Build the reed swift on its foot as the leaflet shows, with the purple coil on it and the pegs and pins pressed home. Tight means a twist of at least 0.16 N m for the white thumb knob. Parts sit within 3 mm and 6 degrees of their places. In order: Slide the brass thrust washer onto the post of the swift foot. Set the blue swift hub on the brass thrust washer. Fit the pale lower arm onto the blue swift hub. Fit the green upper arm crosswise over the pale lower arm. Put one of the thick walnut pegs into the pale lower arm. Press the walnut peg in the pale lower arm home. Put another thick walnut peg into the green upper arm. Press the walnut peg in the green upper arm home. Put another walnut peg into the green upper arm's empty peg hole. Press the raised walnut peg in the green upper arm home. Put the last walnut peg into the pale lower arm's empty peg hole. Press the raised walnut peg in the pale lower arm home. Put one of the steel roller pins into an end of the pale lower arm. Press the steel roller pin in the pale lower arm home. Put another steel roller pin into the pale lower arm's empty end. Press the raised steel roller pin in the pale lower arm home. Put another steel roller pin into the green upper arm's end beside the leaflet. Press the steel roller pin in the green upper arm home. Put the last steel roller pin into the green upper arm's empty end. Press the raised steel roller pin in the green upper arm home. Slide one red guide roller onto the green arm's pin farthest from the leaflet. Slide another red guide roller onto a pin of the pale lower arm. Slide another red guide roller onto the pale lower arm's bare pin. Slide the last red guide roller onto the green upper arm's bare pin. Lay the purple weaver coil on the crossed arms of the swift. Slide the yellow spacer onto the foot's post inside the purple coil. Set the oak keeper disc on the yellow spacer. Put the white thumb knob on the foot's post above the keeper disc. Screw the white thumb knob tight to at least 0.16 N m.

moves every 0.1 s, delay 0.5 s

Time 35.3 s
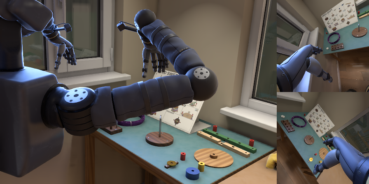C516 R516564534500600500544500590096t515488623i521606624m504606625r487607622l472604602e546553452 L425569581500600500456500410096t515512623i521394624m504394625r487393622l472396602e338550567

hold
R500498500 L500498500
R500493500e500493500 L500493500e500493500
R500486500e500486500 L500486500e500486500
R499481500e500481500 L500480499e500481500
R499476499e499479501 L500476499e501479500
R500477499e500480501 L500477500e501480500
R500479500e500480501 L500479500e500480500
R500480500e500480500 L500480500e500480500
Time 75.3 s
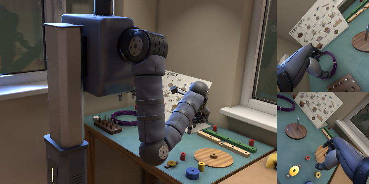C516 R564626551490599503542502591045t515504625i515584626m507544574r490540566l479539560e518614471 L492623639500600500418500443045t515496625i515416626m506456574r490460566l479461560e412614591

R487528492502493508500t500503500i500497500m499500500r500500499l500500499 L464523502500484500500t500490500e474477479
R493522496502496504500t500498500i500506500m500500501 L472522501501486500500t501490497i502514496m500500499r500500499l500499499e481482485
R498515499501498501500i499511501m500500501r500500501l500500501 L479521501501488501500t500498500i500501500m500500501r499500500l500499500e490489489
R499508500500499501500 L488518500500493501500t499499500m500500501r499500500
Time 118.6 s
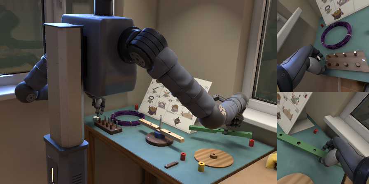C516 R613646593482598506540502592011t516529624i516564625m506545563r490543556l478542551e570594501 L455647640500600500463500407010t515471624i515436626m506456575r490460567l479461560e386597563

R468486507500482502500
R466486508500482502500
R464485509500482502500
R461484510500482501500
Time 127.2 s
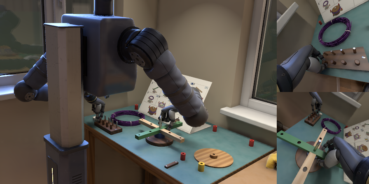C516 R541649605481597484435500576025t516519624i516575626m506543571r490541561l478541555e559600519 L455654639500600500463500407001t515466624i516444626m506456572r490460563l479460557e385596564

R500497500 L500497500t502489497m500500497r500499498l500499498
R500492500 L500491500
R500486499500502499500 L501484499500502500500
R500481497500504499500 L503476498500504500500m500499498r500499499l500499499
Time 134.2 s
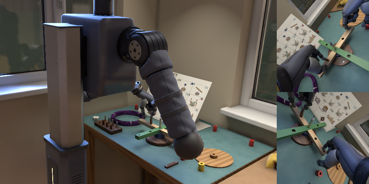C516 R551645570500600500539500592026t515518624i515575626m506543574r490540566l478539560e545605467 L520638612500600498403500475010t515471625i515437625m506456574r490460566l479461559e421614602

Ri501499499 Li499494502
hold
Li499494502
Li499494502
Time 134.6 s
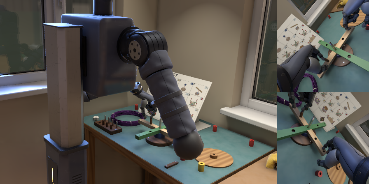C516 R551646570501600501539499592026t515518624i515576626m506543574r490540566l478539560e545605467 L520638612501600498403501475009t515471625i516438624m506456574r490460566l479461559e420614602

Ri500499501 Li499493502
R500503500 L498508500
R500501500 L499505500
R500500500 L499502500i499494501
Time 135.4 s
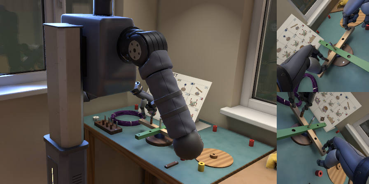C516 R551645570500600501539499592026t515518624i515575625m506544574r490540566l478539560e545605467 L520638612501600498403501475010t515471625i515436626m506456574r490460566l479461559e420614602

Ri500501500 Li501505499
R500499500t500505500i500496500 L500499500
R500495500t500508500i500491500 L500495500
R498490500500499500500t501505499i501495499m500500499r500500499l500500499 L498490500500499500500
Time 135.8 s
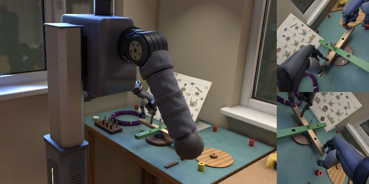C516 R551645570500600500539500592026t515518624i515574625m506544574r490540566l478539560e545606467 L520637612499600497403499475013t515471625i514431626m506456574r490460566l479461559e421615603

R491487502500497500500t500502500i500498500m500500501r500500501l501500500 L491489503500495500500
R481486504500495500500t500503500i500496500m500500501 L483491507501491500500
R468487506500494500500i500497500r500500501 L473494510501487500500
R459490507500492500500t500504500i500495500 L466498512500484500500
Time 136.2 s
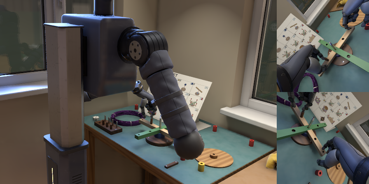C516 R551645570500600499539500592025t515519624i515575625m506544574r490540566l478539560e545605467 L520637612499600497403498475011t515471625i515435626m506456574r490460566l479461559e421614603

R454495508500491500500r500500499 L463501514500483500500
R452499509500490500500t500506499i500494499m500500497r500500497l500500498 L462502514501483501500
R453502509500490500500t500501500i500499500m499500500r500500499l500501500 L461504514501483501500
R457506508500491500500t500505499i500495499m500500499r500500499l500500499 L462505514501482500500
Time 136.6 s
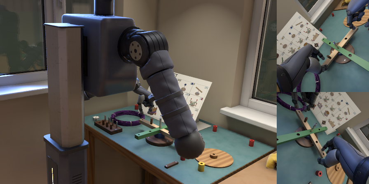C516 R545639571500600500534500594015t515526624i515568625m506543574r490540566l479539559e545606469 L514632614500600498406499466010t515471625i515435625m506456574r490460566l479461559e419614602

R467512506500493500500t500499501i500502501m500500502r500500501l500500501 L464506516501482500500
R478516504500495501500r500500501 L466507518501482501500
R489515502500497501500 L466509518501482501500
R497512500t500499500 L464510516501482500500
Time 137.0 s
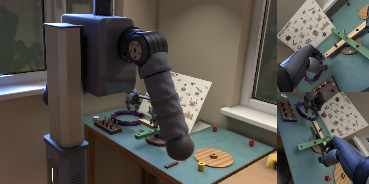C516 R527637573500600500522500598009t515529624i515563625m506543574r490540565l479539559e539610474 L500632619500600498416499446010t515471625i515435625m506456574r490460566l479461559e405611594

R500507499 L461511511501483500500
L462512507501484501500
L469513506501486501500
L479515506500489500500
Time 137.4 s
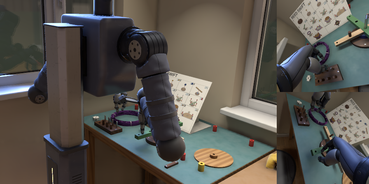C516 R512642576500600499511501599008t515530625i516564626m506543574r490540566l479539559e533614477 L481635627500600499437500423010t515471625i515435625m506456574r490460566l479461559e392605583

L490515504500493500500
L497513501
L500507499
R500500500
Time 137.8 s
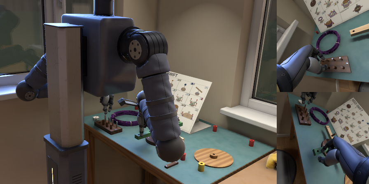C516 R511645576500600500510500599009t515530625i516564626m506543575r490540566l479539559e532613476 L465640631500600500458500409010t515471625i515436625m506456574r490460566l479461559e385598570

L500500500
hold
hold
L501504500
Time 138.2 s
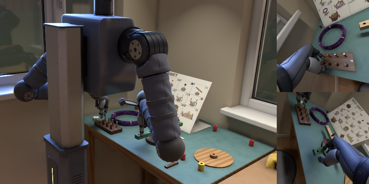C516 R512645576500600500510500599009t515530625i516564626m506543575r490540566l479539559e532613476 L461646632500600500466500406010t515471625i515436625m506456574r490460566l479461559e385596564

L500508500
L500513500
L500516500
L500514500
L500510500
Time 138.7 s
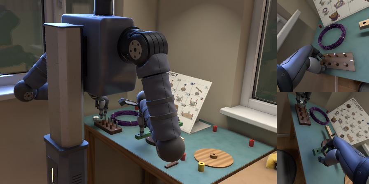C516 R512645576500600500510500599009t515530625i516564626m506543575r490540566l479539559e532613476 L461647632500600500466500406010t515471625i515436625m506456574r490460566l479461559e385596564

L500505500
hold
hold
Lt499494499i500505500
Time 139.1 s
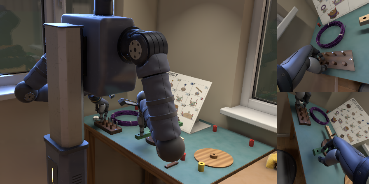C516 R512645576500600500510500599009t515530625i516564626m506543575r490540566l479539559e532613476 L461652632500600500466500406010t515471625i515436625m506456574r490460566l479461559e386597563

hold
Lt500494500i501505500
Lt501496500i501506500
Lt500496500
Lt500497499i500504499
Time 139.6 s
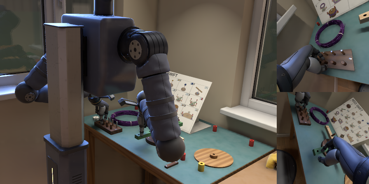C516 R512645576500600500510500599009t515530625i516564626m506543575r490540566l479539559e532613476 L461654632500600500466500406010t515471625i515436625m506456574r490460566l479461559e387597563

Lt501492497i501507497m500501498r500500498l500499498
Lt501490496i501509496m500500497r500500497l501500497
Lm500500497l501499497
Lt501489497i502511497m500500497r500500497l501499497
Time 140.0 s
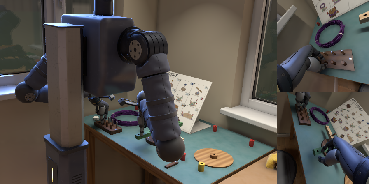C516 R512645576500600500510500599009t515530625i516564626m506543575r490540566l479539559e532613476 L461654632500600500466500406002t515465625i516441626m506456574r490460566l479461559e387597563

Lt501490497m500500497r500500497
Lm500500497l500500498
Lm500500497r500500497l500500498
L500497500
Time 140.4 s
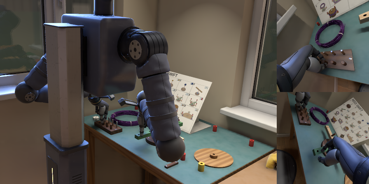C516 R512645576500600500510500599009t515530625i516564626m506543575r490540566l479539559e532613476 L461654632500600500466500406000t515464624i516442625m506456572r490460563l479461557e387597563

L500491500m500500497r500499497l500499498
L502483499500501500500
L505475498500503500500m500500497l500499498
L517471496500507500500m500499498r499499499
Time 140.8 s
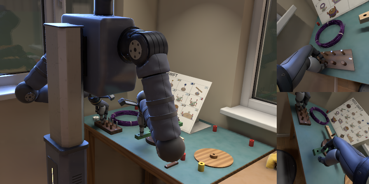C516 R512645576500600500510500599009t515530625i516564626m506543575r490540566l479539559e532613476 L461654632500600500466500406000t515464624i516442626m507456568r490460561l479460555e387597563

L533472495500511500500e510515528
L538477494499512500500
L533485493499510500500m500500499r500498499
L528490493500508500500
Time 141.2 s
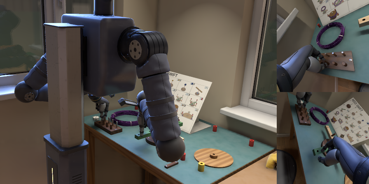C516 R512645576500600500510500599009t515530625i516564626m506543575r490540566l479539559e532613476 L461650632500600501466500406000t515464624i516442626m507456565r490459557l479459552e386597563

L526491493500507500500
L531491490500508500500
L539490486500512500500
L546489484500514500500
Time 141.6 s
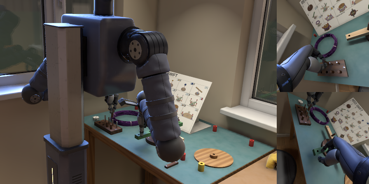C516 R512645576500600500510500599009t515530625i516564626m506543575r490540566l479539559e532613476 L473639630500600500453500412001t515464624i516442626m507455563r490458557l478458551e389602573

L551490484499514499500
L553492485499515499500
L553494485500515500500e546508528
L552496486500514500500e544503532
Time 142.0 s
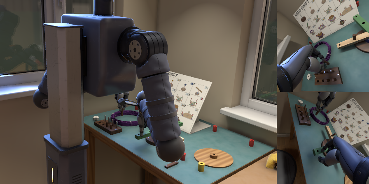C516 R511645576500600500510500599009t515530625i516564626m506543575r490540566l479539559e532613476 L488634626500600501440500420001t515464624i516442626m507455562r490457556l478458551e399609580

L552498486500514500500e543499533
L552500486500514499500e542496529
L551503486499514499500e539493528
L544508487499513499500e532492524
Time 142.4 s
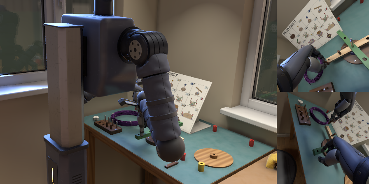C516 R512645576500600500510500599009t515530625i516564626m506543575r490540566l479539559e532613476 L511630620500600500424500435001t515464624i516442626m507455562r490457556l478458551e419616588

L534514491499511499500e522493516
L522516494499507499500e511495511
L509515497500503499500
L501512500500501499500
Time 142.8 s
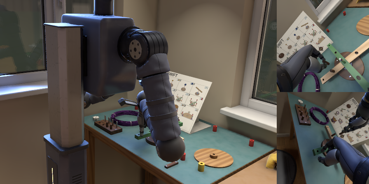C516 R512645576500600500510500599009t515530625i516564626m506543575r490540566l479539559e532613476 L534629614499600501412500453001t515464624i516442626m507455562r490457556l478458551e438616603

R500500500
hold
L500500500
hold
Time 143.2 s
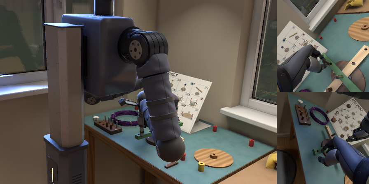C516 R512645576500600500510500599009t515530625i516564626m506543575r490540566l479539559e532613476 L547635611499600501406500466001t515464624i516442626m507455562r490457556l478458551e449613611

hold
hold
hold
R499500501 L500501499500500499500
R499501501 L499502499500500497500
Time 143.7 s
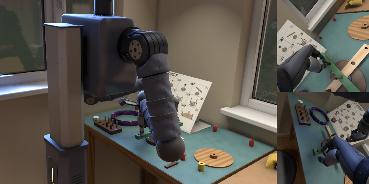C516 R512645576500600500510500599009t515530625i516564626m506543575r490540566l479539559e532613476 L547637611500600501406500466001t515464624i516442626m507455562r490457556l478458551e448613611

R499501501 L498502499500500496500
L498502500500500497500
L499503500501500497500
L500504500
R500501500 L500504499
R500502500 L500503499
L500502500
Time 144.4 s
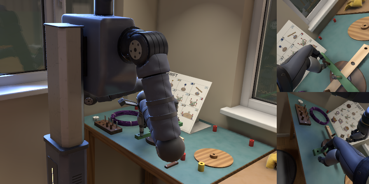C516 R511645576500600500510500599009t515530625i516564626m506543575r490540566l479539559e532614477 L547638611504600501406504466001t515464624i516442626m507455562r490457556l478458551e446614610

R500501499500500499500 L500502500
L500503500
L499503500
Ri499501499
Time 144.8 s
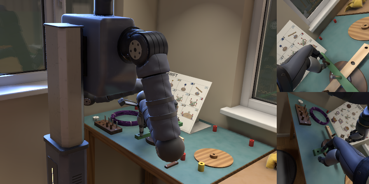C516 R511645576500600500510500599009t515530625i516564626m506543575r490540566l479539559e532614477 L547639611506600502406507467001t515464624i516442626m507455562r490457556l478458551e444614610

L500502501
hold
R501501500
hold
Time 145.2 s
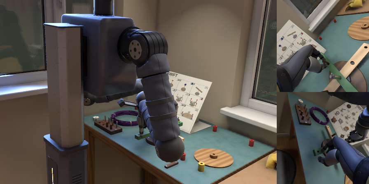C516 R511645576501600500510500599009t515530625i516564626m506543575r490540566l479539559e532614477 L547640610507600502406507467000t515464624i516442626m507455562r490457556l478458551e444614610

hold
R500500500i499500501 L500500500t501493498i501509497
L500499500t500498499i500503499
Lt500501500i500499500
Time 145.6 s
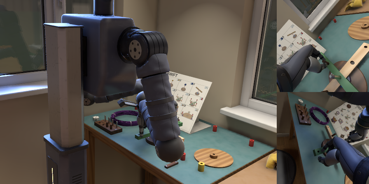C516 R511646576501600500510500599009t515530624i515564625m506543575r490540566l479539559e532614476 L547640611507600502406507467000t515464624i516442626m507455562r490457556l478458551e443614610

L500498500t500502500i500498500
L500494500t500503500i500497500
L500490500t500504500i500496500
Ri500500499 L497486499t500504500i499495500m500501505r500502504l500500503
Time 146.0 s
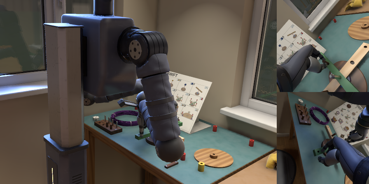C516 R511646576501600500510500599009t515530624i515564625m506543575r490540566l479539559e532614476 L547640611506600502406507467001t515464624i516442626m507455562r490457556l478458551e443614610

R500499500 L494486498m500501504r500501503l500501503
L490491497m500501508r500502507l501502506
Ri500500501 L488498496i500500499m500500505r500501504l500501504
L492503498r500500504l500500503
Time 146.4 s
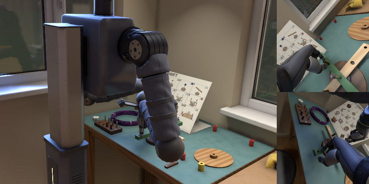C516 R511646576501600500510500599009t515530624i515564626m506543575r490540566l479539559e532614476 L547639611506600502406506467004t515467624i516440626m507455562r490457556l478458551e444614610

L498506499m499500502r500500502l500500502
L500509500m499500502r500500502
R500501500 L501509501m500500502r500500502
L500507501m500500502r500500502l501500501
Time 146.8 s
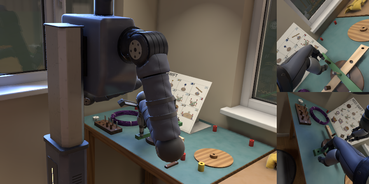C516 R511645576501600500510500599009t515530624i515564625m506543575r490540566l479539559e532614476 L544634609506600502406507467010t515470624i515435626m507457569r490459561l478460556e443614610

R500502500 L499506501m500500502r500501501
Ri500501499 Li499500501
Ll500501501
Li499499501
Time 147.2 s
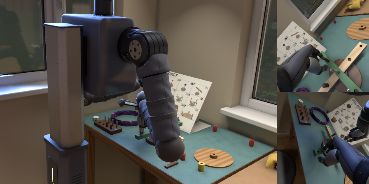C516 R511645576501600500510500599009t515530624i515564626m506543575r490540566l479539559e532614477 L543636609507600502406507467010t515471624i516436625m506456572r490459564l478460558e440614610

hold
hold
R500502500 L499507502
R500503499 L499509502
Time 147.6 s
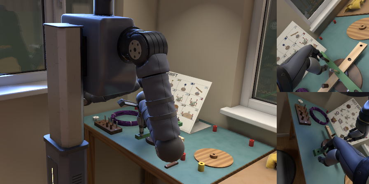C516 R511645576501600500510500599009t515530624i515564625m506543575r490540566l479539559e532614476 L543637609507600502406508467009t515471624i515436625m506457574r490460566l479460559e440614609

Ri499501501 L498510502i499498500
R500504500 L498511502
R500504500 L499511502
R501505500 L499511502
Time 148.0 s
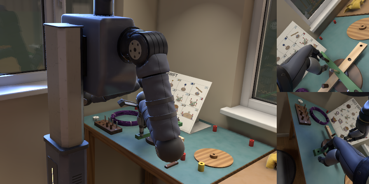C516 R511645576501600500510500599009t515530624i515564625m506543575r490540566l479539559e532614476 L543637609508600502406508467009t515471624i515436625m506457574r490460566l479461560e440614609

hold
L498511501i499498501
hold
Li499497501
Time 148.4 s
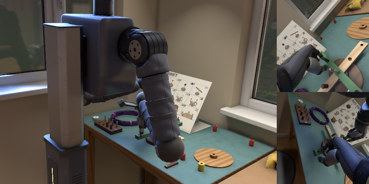C516 R511646576501600501510499599009t515530624i515564625m506543575r490540566l479539559e532613476 L543638610508600502406508467009t515471624i515436625m506456574r490460566l479461560e439614609

hold
Ri499503501 L498511502499500503500
Li499497501
Li499496502
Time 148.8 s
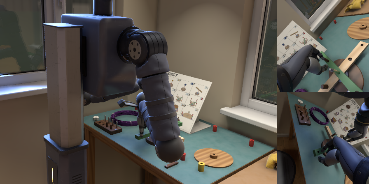C516 R511646576501600501510499599009t515530624i515563625m506543575r490540566l479539559e532613476 L543638610509600502406509467009t515471624i515437625m506456574r490460566l479461560e439614609

hold
R501504499 L498509501
R501502500i499503501 L498506501
R500501500 L499503500
R500499500 L500498500
